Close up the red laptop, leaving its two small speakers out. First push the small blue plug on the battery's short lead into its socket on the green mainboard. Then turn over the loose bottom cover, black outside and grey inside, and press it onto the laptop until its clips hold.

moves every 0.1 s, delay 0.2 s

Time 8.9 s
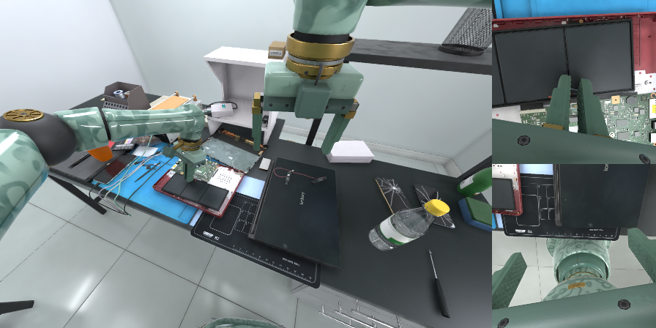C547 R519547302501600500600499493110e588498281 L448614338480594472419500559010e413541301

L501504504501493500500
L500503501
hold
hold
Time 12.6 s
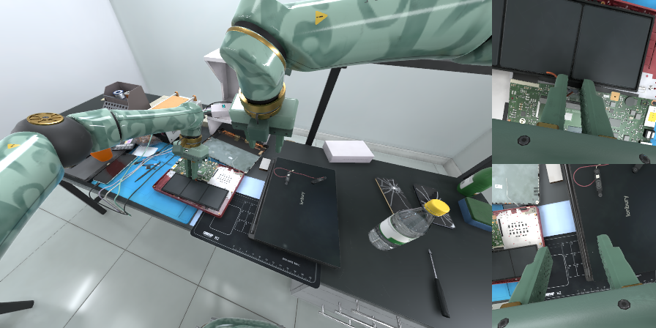C547 R510564322516594531594495468050e573500287 L449617342487594469408500539016e417543302

R485532535518512495492 L501484502505506500500
R489537533513508496500 L502490504510513501500
R493541530509505498494 L503494506515518501503
R498546527 L504496507517521501500
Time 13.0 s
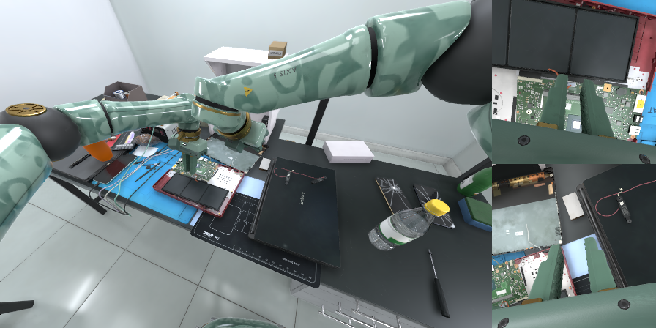C547 R503577337530582549587498451024e555507291 L450610343485595474411498545016e415539302

R500548525e490541508 L505496507518522500500
R503544522501500500500e493538506 L505496507518522500500
R505539518e495534504 L505497507518522501503
R506534515 L505496508518522501500
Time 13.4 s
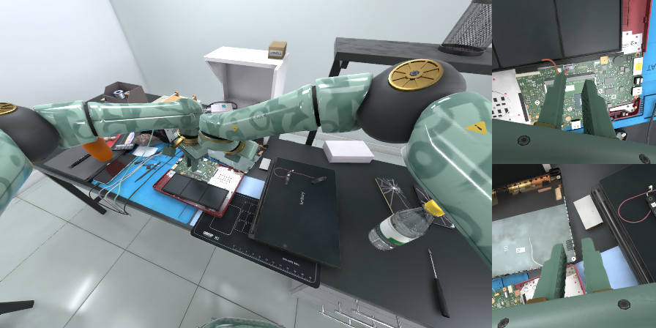C547 R502596348532579552585500448018e547521294 L451608346480598504428483567019e408537299

R507531514500499500497 L506495508518522501500
R507527511 L506495507518522500500
R506522509 L507495506518522500503
R504512505 L507494506518522501500
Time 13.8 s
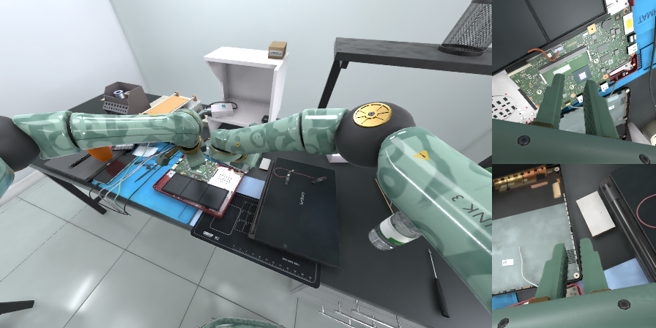C547 R504610355532579552585500448015e545534295 L454606349485593535452462579022e401539296

L507493506518522501500
L508493506518522500500
L508493505518522500500
L508493505518522501500e483506485
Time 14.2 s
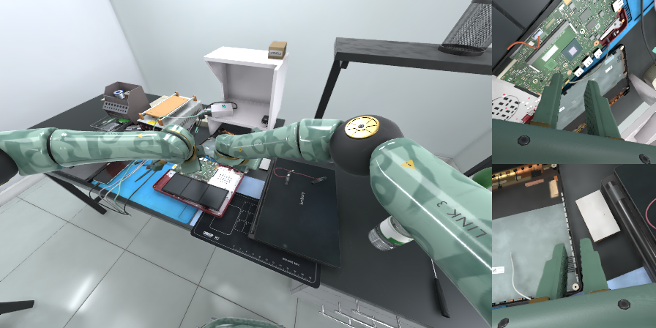C547 R505614357532579552585500448015e544539295 L456604352499580560478442578025e394543291

L509493505518522501504
L509493504519522500500
L508493503518522500500
L508492503517521500500
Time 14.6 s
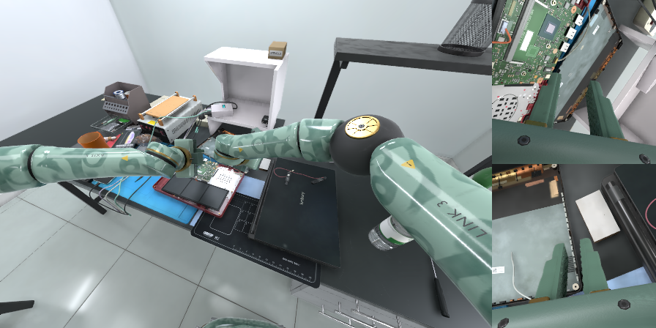C547 R505614357532579553585500448015e544539295 L460601354520563575502423564029e387546285

L508493502516520500500
L507495501513516500500
L504496500510511500500
L502497500505506500500
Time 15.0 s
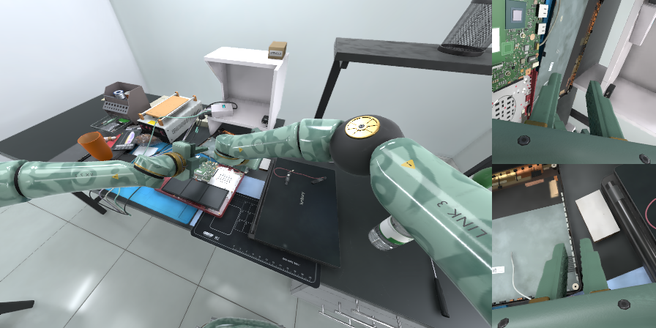C547 R505614357532579552585500448015e544539295 L463599355542545579518411541029e381550278

hold
hold
hold
R500501499
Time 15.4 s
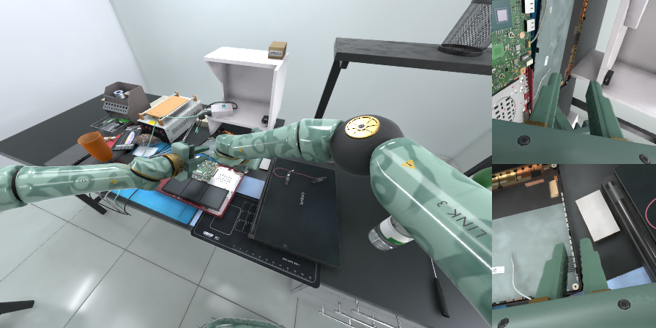C547 R505614357532579552585500448015e544539295 L464598355548540578521408534029e380551276

R499503499
R499504498
R498505498
R498505498
R499505498
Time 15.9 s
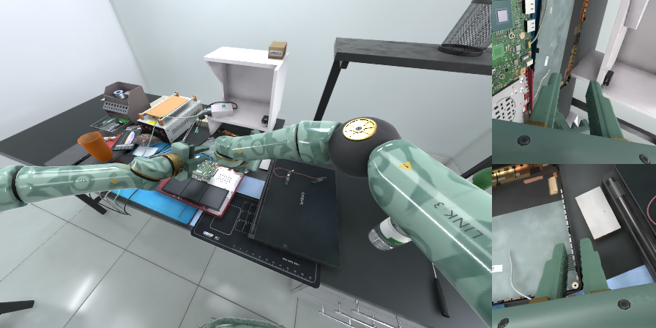C547 R505616356532579552585500448015e544540295 L464598355548540578521408534029e380551276

R499505498
R498505498
R498504498
R499504499
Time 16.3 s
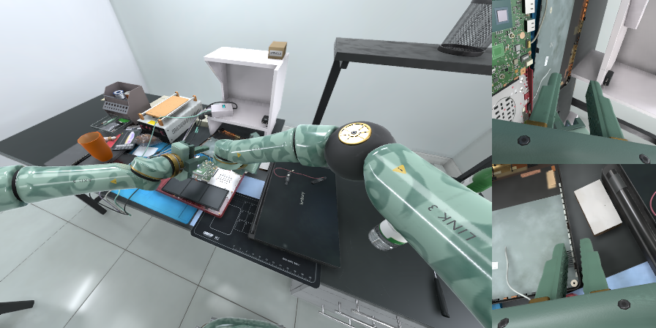C547 R504618356532579552585500448015e543541295 L464598355548540578521408534029e380551276

R499504499
R499504499
R500504499
R500504500
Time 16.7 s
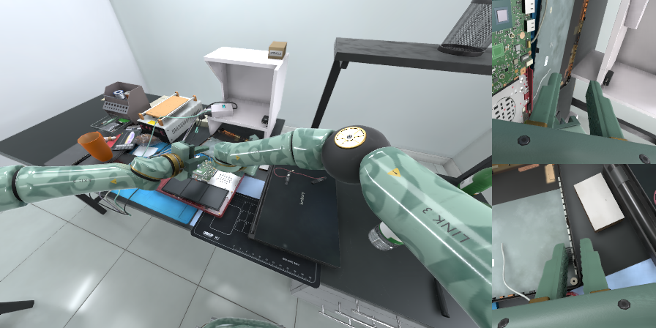C547 R504620355532579552585500448015e542543295 L464598355548540578521408534029e380551276

R500504500
R500505499
hold
R500499499
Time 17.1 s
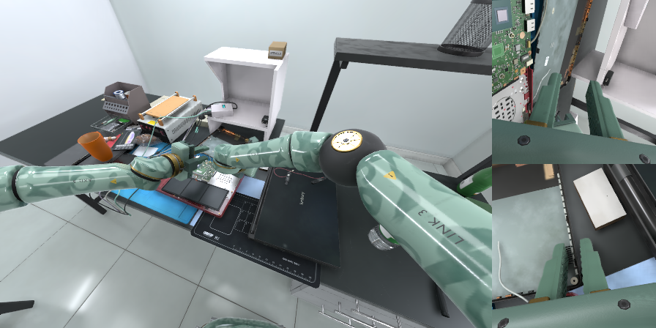C547 R503622355532579553585500448015e542544294 L464598355548540578521408534029e380551276

hold
hold
hold
R500500500
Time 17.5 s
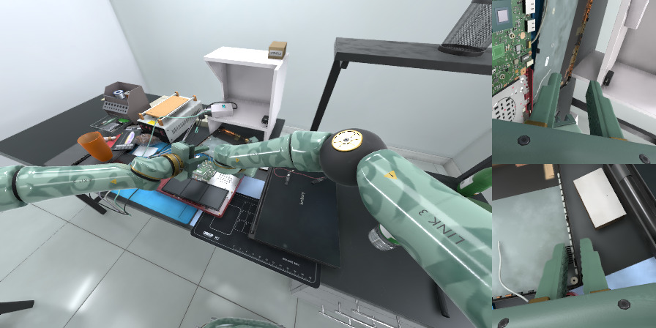C547 R503621355532579553585500448015e542544294 L464598355548540578521408534029e380551276

hold
R501500500500500500485
hold
hold
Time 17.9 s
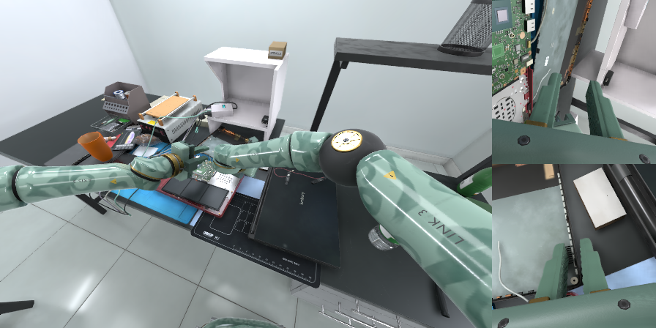C547 R503622355532579552585500448013e542544294 L464598355548540578521408534029e380551276

hold
hold
hold
R500499500
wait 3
R501498500500500501500
R501496501498500501500
R501493501497500502500
